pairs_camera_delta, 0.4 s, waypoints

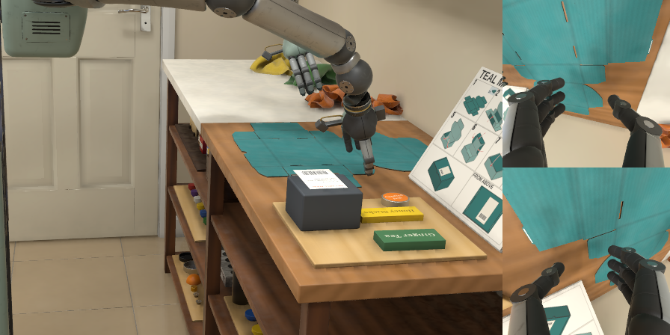R 256 -26 1862, 18 70 69, -16 -67 72, 67, tips 0 -44 145, 23 41 147, 0 41 147, -23 41 147. L 156 -215 2190, 30 95 3, 2 -4 100, 67, tips 0 43 145, 23 -41 147, 0 -41 147, -23 -41 147. Base. Camera 1489, 5 -95 -32

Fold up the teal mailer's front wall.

R: position x=+1 y=-1 z=+0 grip=+1 thumb thumb_x=+0 thumb_y=+0 thumb_z=+0 index index_x=+0 index_y=+0 index_z=+0 middle middle_x=+0 middle_y=+0 middle_z=+0 ring ring_x=+0 ring_y=+0 ring_z=+0 | L: position x=+18 y=+44 z=+15 rotation rx=-7.0 ry=-14.8 rz=-2.6 grip=+1 thumb thumb_x=+0 thumb_y=+0 thumb_z=+0 index index_x=+0 index_y=-1 index_z=+0 middle middle_x=+0 middle_y=-1 middle_z=+0 ring ring_x=+0 ring_y=-1 ring_z=+0 | base forward=+1 left=+0 turn_left=+0.0
